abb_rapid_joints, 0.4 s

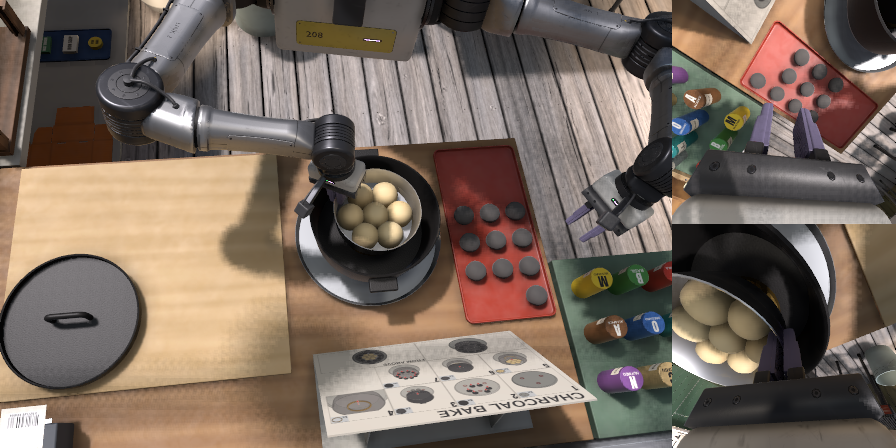R joints 100 20 -96 113 -86 77 -67, 424 14 156, 5 13 -99, -34 -93 -13, 5. L joints 104 79 -91 99 108 -82 -33, 487 454 242, 23 -33 -91, -82 -58 0, 28. Torso joints 425. Base. Camera 859 -19 1075, -37 3 -93, -7 100 6
T_ROB_R: MoveAbsJ [99.5,20.0,-96.4,113.2,-86.0,76.5,-66.8], vmax, fine, tool0;
T_ROB_R: g_MoveTo 5.2;
T_ROB_L: MoveAbsJ [104.3,78.9,-90.9,99.3,108.2,-82.5,-33.3], vmax, fine, tool0;
T_ROB_L: g_MoveTo 28.0;
Set_torso [424.6];
Set_base [0.0,0.0,0.0];

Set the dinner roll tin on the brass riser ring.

T_ROB_R: MoveAbsJ [95.8,20.0,-100.1,113.8,-91.8,72.4,-66.2], vmax, fine, tool0;
T_ROB_R: g_MoveTo 0.0;
T_ROB_L: MoveAbsJ [104.2,78.9,-90.9,99.3,108.2,-82.4,-33.3], vmax, fine, tool0;
Set_base [-0.1,0.0,0.0];
